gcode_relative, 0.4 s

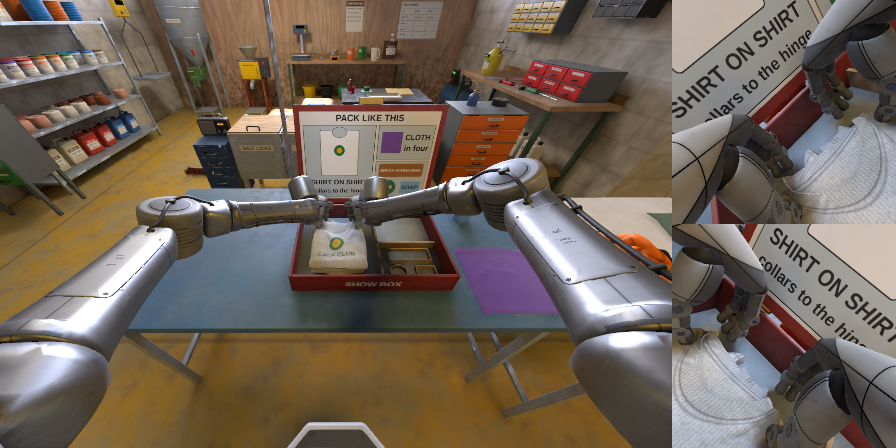R 804 -75 57, -4 2 -100, 97 24 -3, 36, tips 14 25 134, 25 77 135, 7 77 135, -12 77 132. L 806 54 57, -4 -2 -100, -97 25 3, 36, tips 14 -24 134, 25 -77 135, 7 -77 135, -12 -77 131. Base. Head 0 42. Camera 141 0 648, 74 0 -67, 0 -100 0

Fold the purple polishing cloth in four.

T1 G91 G1 X-3.7 Y-1.3 Z38.4 A0.1 B-2.3 C-0.8 S35.5
T2 G91 G1 X-4.2 Y1.8 Z38.6 A0.0 B-2.3 C0.8 S36.0
